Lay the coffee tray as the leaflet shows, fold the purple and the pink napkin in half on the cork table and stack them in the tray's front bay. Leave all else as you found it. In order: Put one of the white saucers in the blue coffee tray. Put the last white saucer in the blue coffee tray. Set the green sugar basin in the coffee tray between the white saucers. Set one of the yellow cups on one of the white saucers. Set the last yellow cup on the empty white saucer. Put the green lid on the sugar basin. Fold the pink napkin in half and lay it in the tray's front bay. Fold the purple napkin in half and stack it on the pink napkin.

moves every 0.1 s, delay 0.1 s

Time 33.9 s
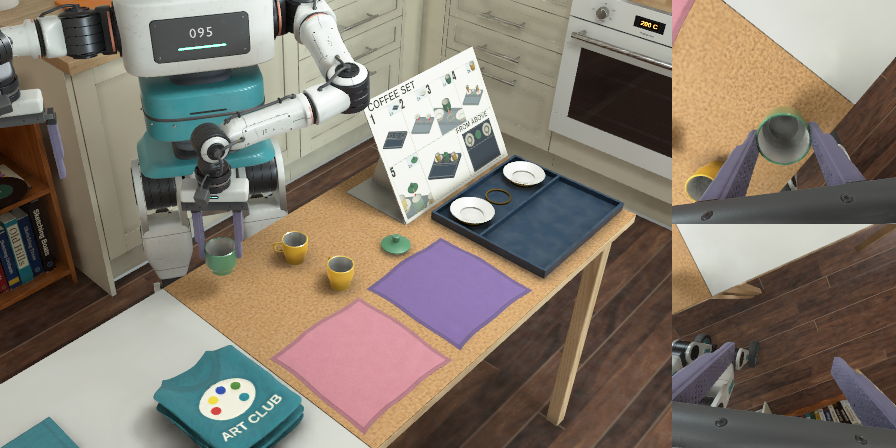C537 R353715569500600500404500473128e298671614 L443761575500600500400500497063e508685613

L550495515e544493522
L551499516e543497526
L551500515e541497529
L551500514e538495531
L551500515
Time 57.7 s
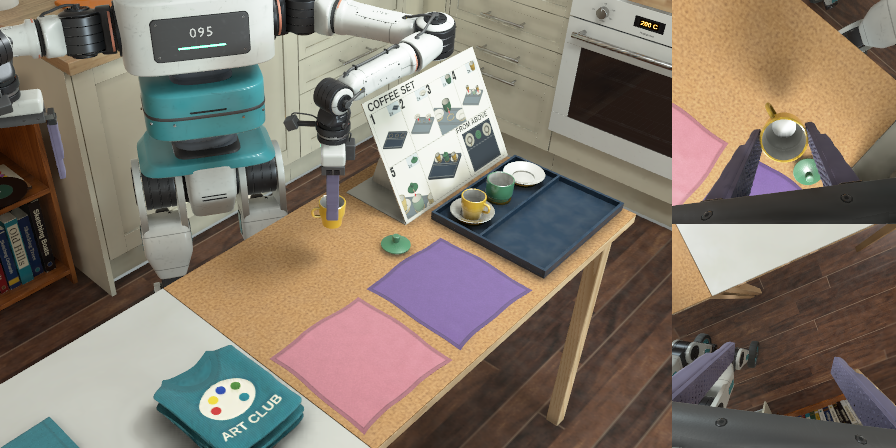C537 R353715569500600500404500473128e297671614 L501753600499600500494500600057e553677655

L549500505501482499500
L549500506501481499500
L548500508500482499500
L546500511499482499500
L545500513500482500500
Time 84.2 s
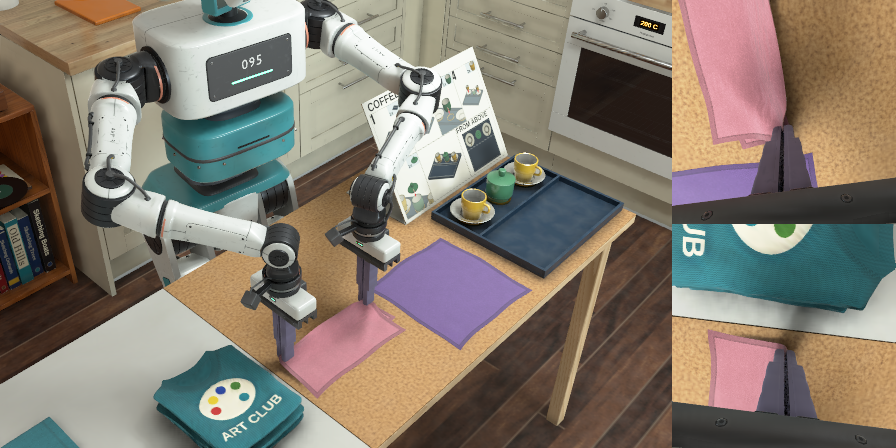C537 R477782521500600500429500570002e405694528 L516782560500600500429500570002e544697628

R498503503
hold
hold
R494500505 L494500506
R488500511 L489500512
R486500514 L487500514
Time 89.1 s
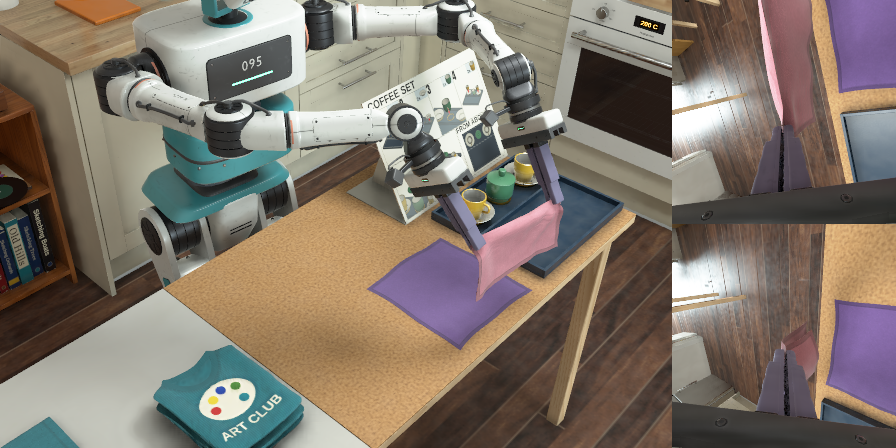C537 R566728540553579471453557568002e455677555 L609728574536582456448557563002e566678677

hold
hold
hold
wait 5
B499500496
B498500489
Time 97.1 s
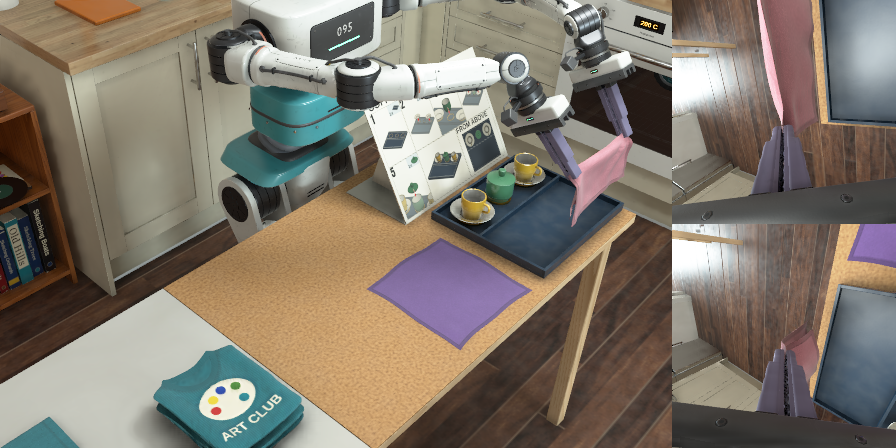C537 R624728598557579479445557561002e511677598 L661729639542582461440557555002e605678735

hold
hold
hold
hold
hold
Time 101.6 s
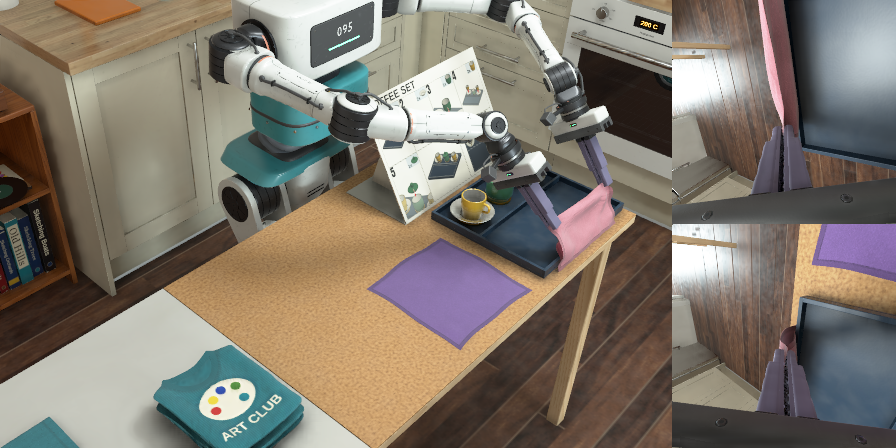C537 R618763600558578477446558561002e509694595 L656763640543581460441559555002e604691737

R478516521508498509500 L478517521509500509500
R477515522509498510500 L477516522509500509500
R477515521509498510500 L477515521509500509500
R480515519507499508500 L480516519508500509500
R484516516506499507500 L484516516507500507500
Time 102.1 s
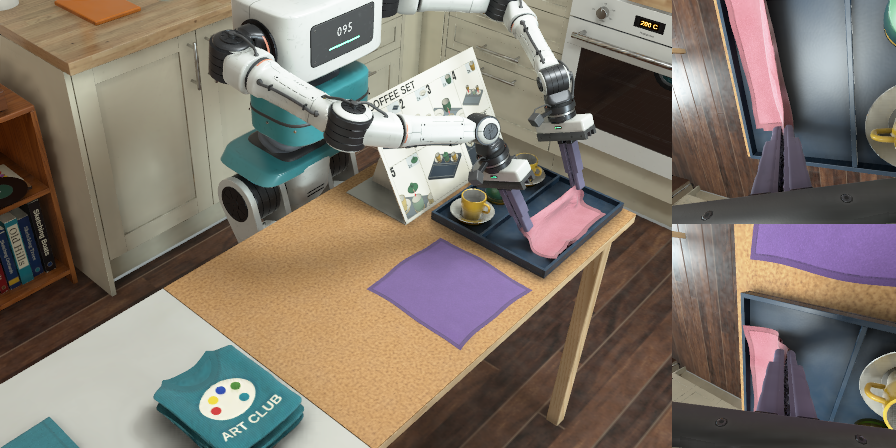C537 R606772611545589491436539566002e506697593 L644772651529592473433540563002e604692739

R487517512505499506500 L488516513506500505500e500499499
R490515509504499504500 L490515509504500504500
R494509505502500502500 L495509505502500503500
R498503502501500501500
hold
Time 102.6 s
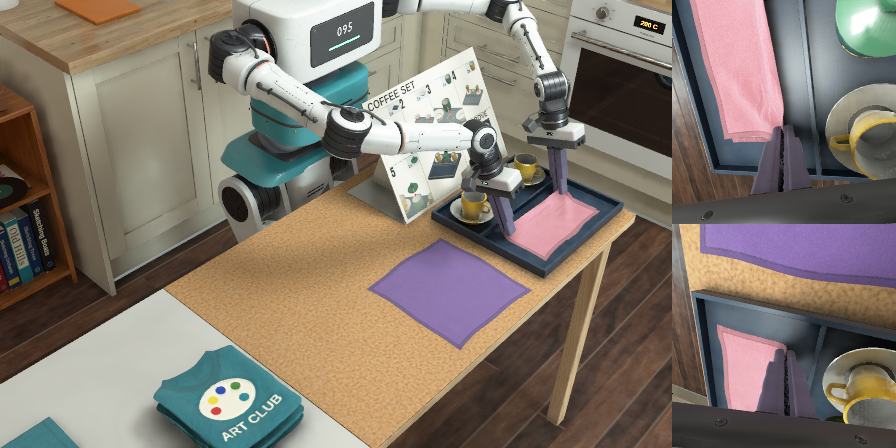C537 R600780617537593498432528568002e506701593 L637780657520596481430528566002e604692739

hold
R500500499500500500518 L500500500500500500518
hold
hold
hold
hold
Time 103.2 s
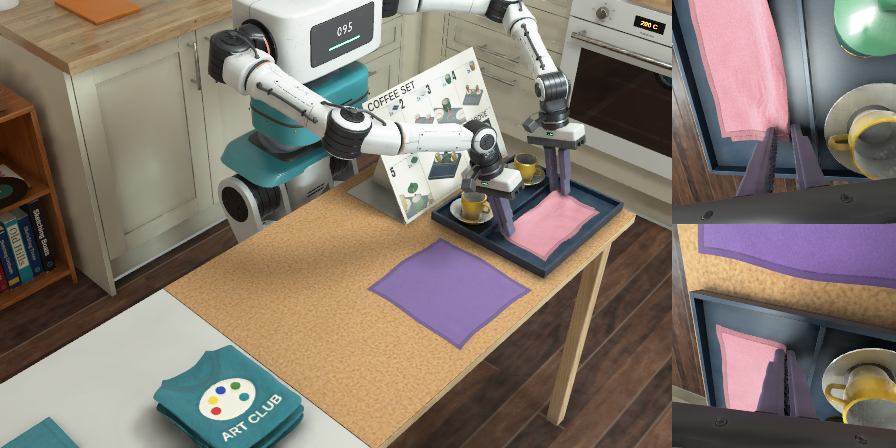C537 R600780617536593499432527568010e506701593 L637780657520596481430528566020e604692739

hold
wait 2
R496494504 L496494503
R493488507 L493487506
R495479504 L496477504
R500471499 L500470500
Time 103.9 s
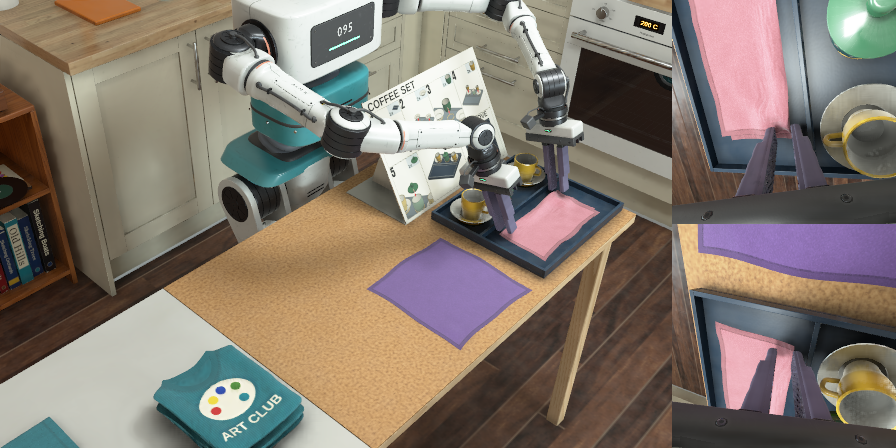C537 R598777618536593499432527568020e505699592 L636777658520596481430528566020e603691741

R502464496 L501464495
R500462492500500501500 L499463491
R490469482500500503500 L489469481502500501500
R479479471500500505535 L479479471503500503535e505489469
R471490465501500506500 L471490464504500503500
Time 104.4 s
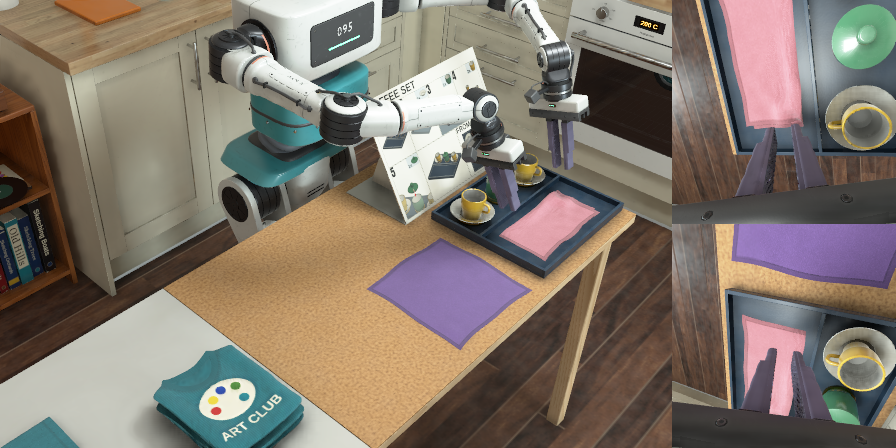C537 R597759614535594498432527568020e503690587 L634759654519596482430527566020e604686739

R466498463501500507500 L467499462504500503500
R464502463501500507500 L465503462503500504500
R465503462500501507500 L465503462503501504500
R465503461500501507500 L465502462503501503500e493499455
R464503462500500507500 L465502462503500503500e490497454
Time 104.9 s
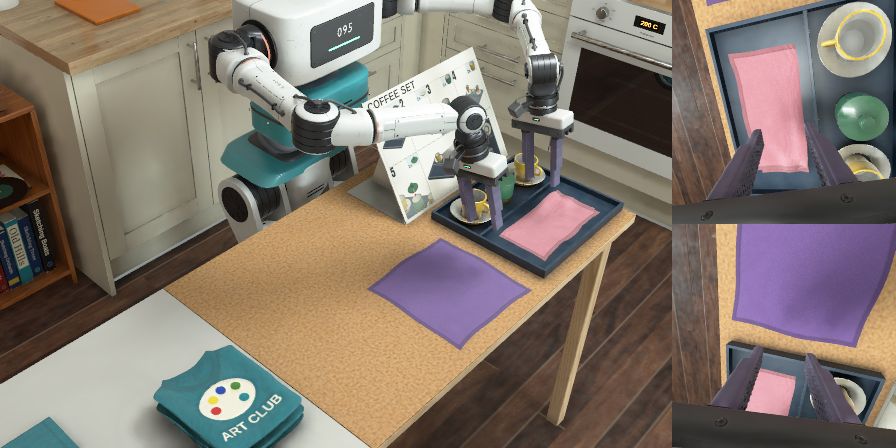C537 R579757594524597499430518569055e490688575 L617757634513599488429517568055e604684716

R464502462500500507500 L466502462503500503500
R465502462501501507500 L466502462503501504500
R465502462501501507500 L465502462503501504500
R464503462500500507500 L465502461503500503500
R465504462500500507500 L466504462503500503500
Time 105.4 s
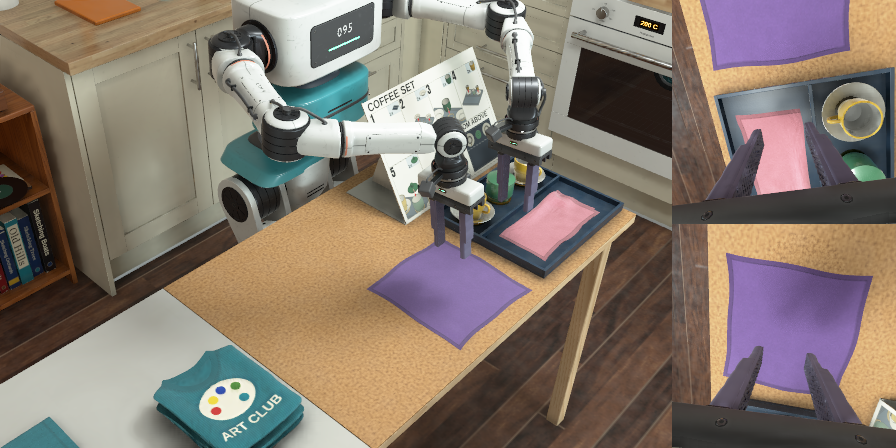C537 R559759572511599500428508569055e477687568 L598759612506600495428508569055e596685691

R467504464500500507500 L468506464503500503500
R473505471500500506500 L473505471502500503500e469503466
R480504479500501504500 L481504479501500502500e475501475
R489502489 L491503489
hold
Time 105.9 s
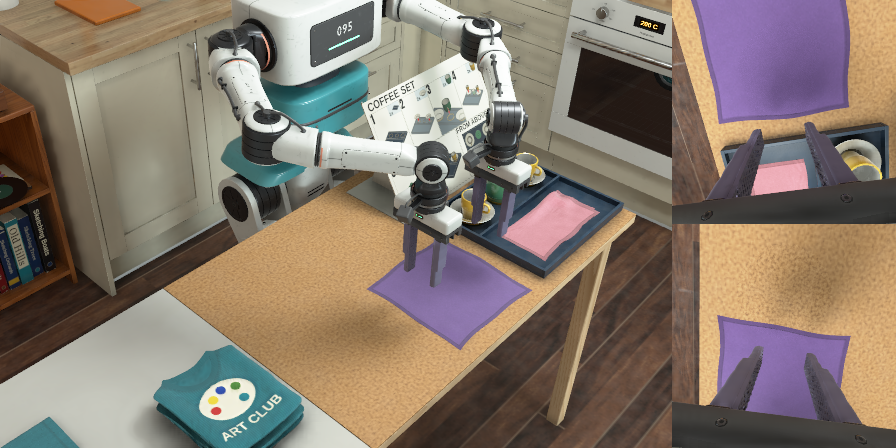C537 R543761555501600501428500570055e469687565 L582761595500600500428500569055e579687670

hold
hold
hold
hold
R501510500 L501510500
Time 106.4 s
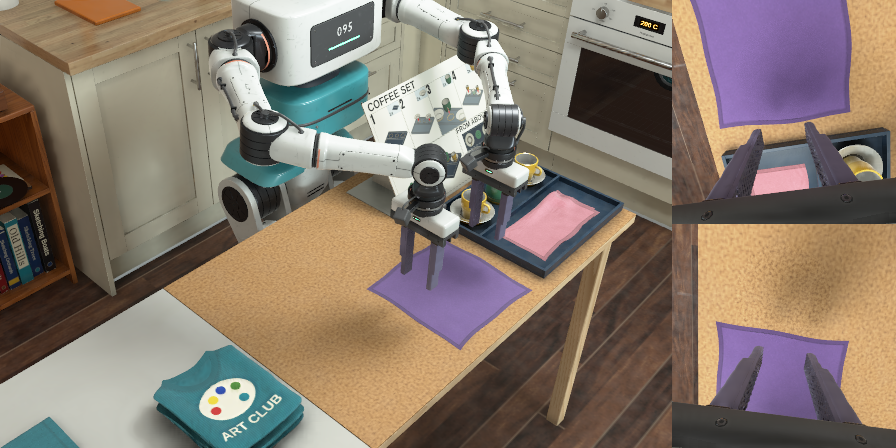C537 R542761554500600500429500570055e468687565 L581761594500600500428500570055e578688669

R501522501 L501522500
R501533501 L500533499
R501538500 L500537500
R501534501 L500533500
R501525501 L501525500
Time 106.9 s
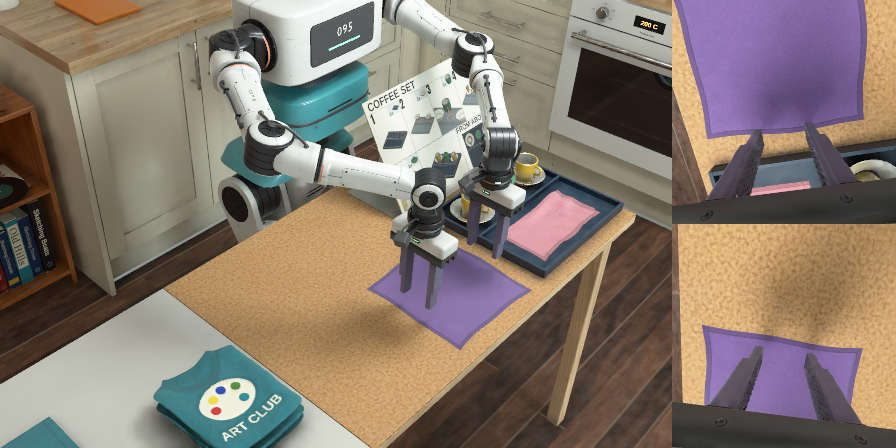C537 R543776555500600501429499570055e470693566 L582776594500600500428500569055e576695668

R500517500 L500518500
R500513500 L500513499
R500511500 L500510499
R500510500 L500509500
L500506500
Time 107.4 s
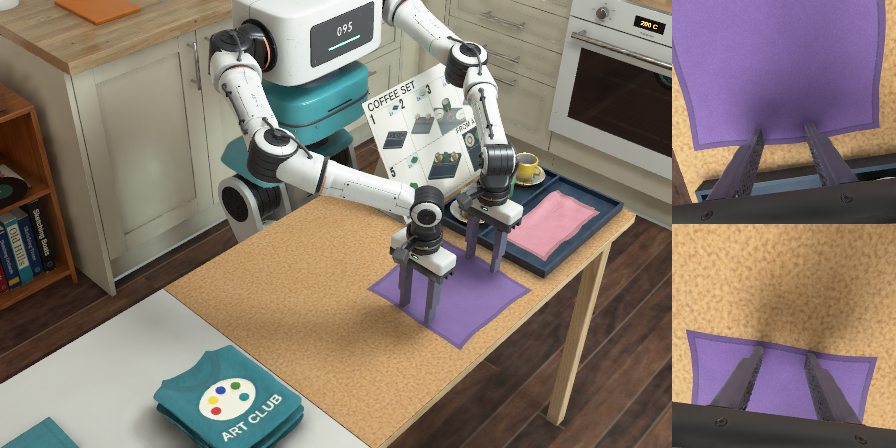C537 R543785555500600500429500570055e472698567 L582785594500600500428500570055e573700667

hold
hold
R500502501500500500490 L501502500500501500490
R501502501500500500490 L501502501500501500490
R501502501500500500490 L501502501500500500490
hold
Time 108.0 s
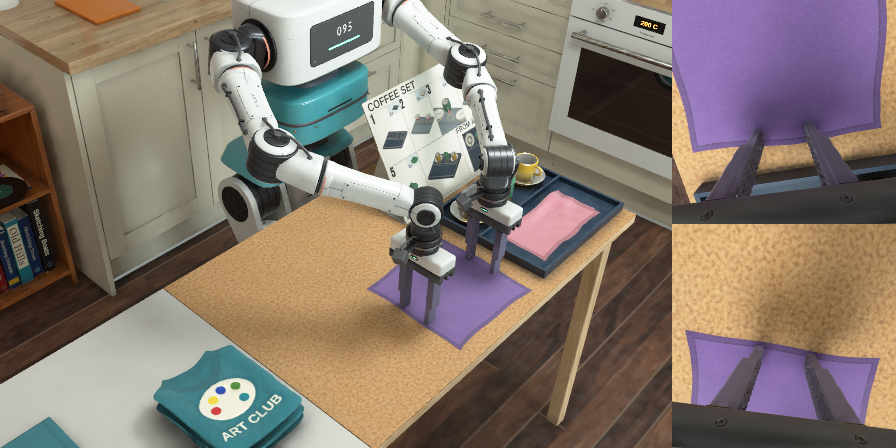C537 R543785555500600500429500570055e472698567 L582785594500600500429500570055e573701667

R501502501500500500490
R500502500500500500490 L501502500500500500490
R500502500501500500490 L501502500500500500490
R500502500501500500490 L501502500500500500490
R500502500500500500490
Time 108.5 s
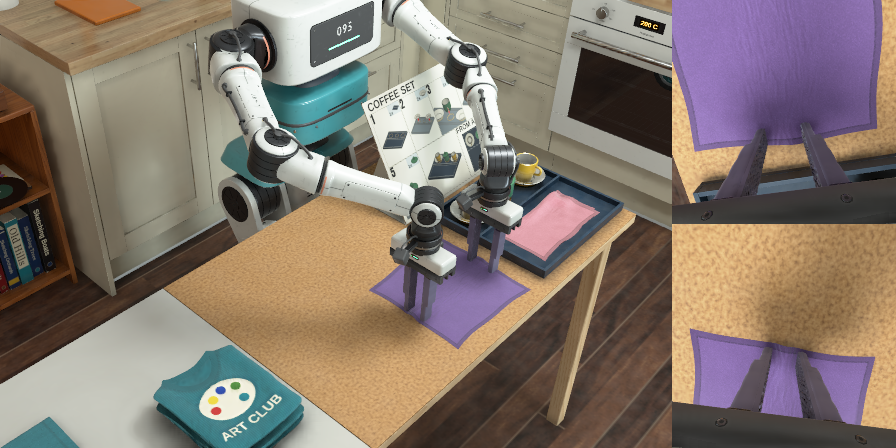C537 R543785555500600500428500570032e472698567 L582785594500600500428500570045e573701667

R500502500500500500490 L501502500500500500490
R499502500500500500490 L501502500500500500490
R499502500500500501492 L501502500500500500490
R499501500500500501494 L500501500500500500490
R500500499 L500501500500500500492
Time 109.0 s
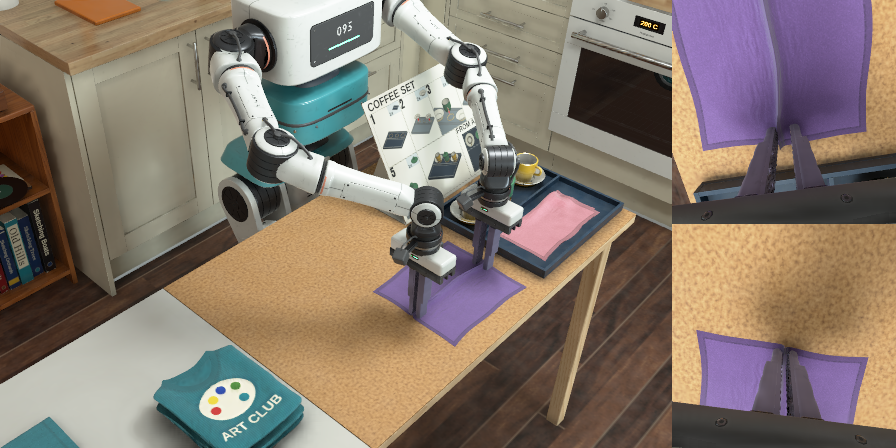C537 R543785555500600500428500570007e472698567 L582785594500600500429500570017e573701667

R500500499500500500495 L501500500500500500492
R500499500 L500500501500500500495
L500499501
R500499499
R500498499 L500498500
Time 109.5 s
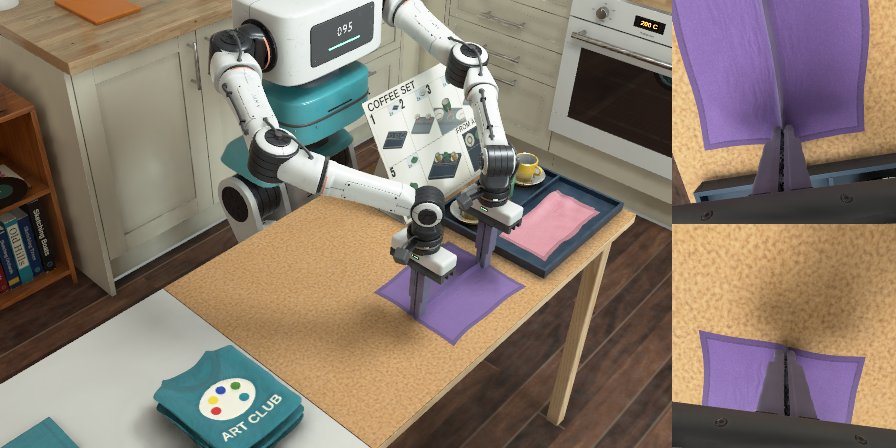C537 R544785555500600500428500570002e472698567 L582785594500600500429500570002e573701668

R500497500 L500497500
R500493500 L501493500
R500488500 L500488500e504490499
R500485500 L500486500
R499487500e499491498 L500487500
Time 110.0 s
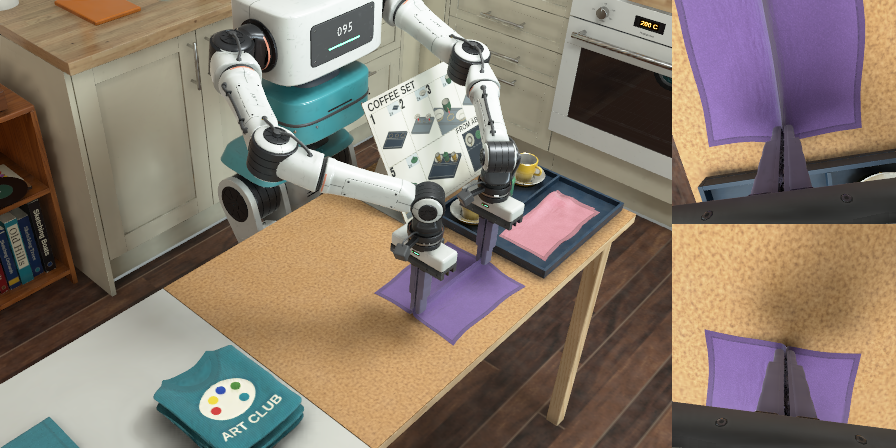C537 R544781555500600500428500570002e471696567 L582782594500600500429500570002e575699668

R500492500e499493499 L500492500
R500498500e500498500
hold
hold
hold
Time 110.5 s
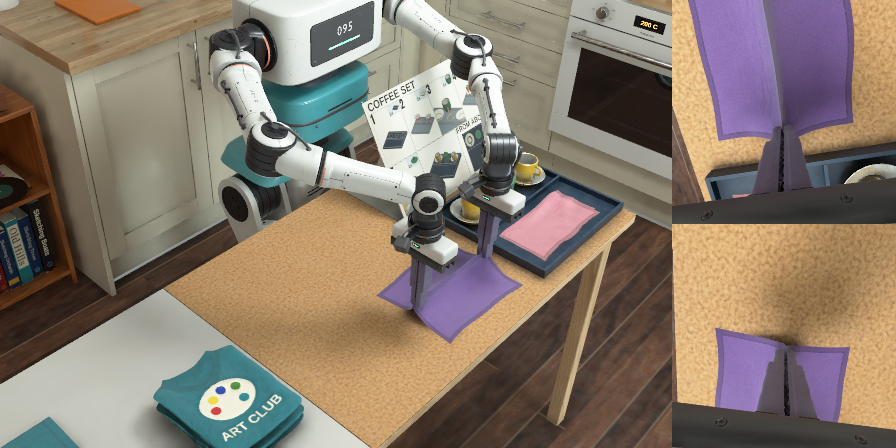C537 R543778555500600500428500570002e471694566 L582778594500600500429500570002e576696668

hold
R500488499 L500488500
R501475499 L501475499
R501468499 L502468499
R501467498 L501468499
R501466498 L501467498
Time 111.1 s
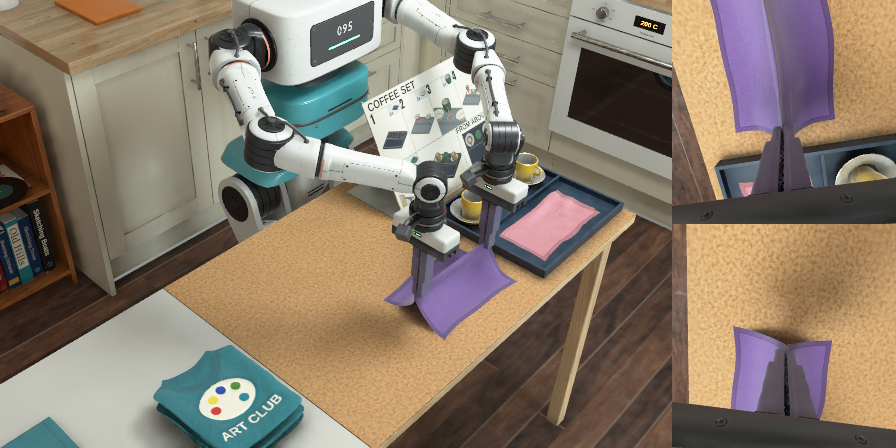C537 R544769555500600500428500570002e470690566 L582769594500600499429500570002e577692669

R501469499 L501469499
R500482500 L499481500
R498497501 L498497502
R493513506 L494513506
R489524511 L490523510
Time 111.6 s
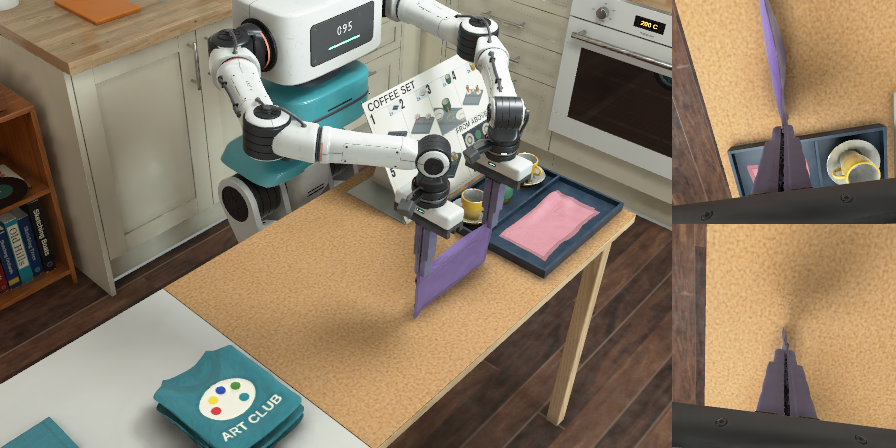C537 R544757554500600500428500570002e470685565 L582757594500600500429500570002e578686669

R485526515 L485526514e512509512
R483523517 L483523518
R481519519 L480519520
R479516520 L479517521
R478515521e481502497 L479516521
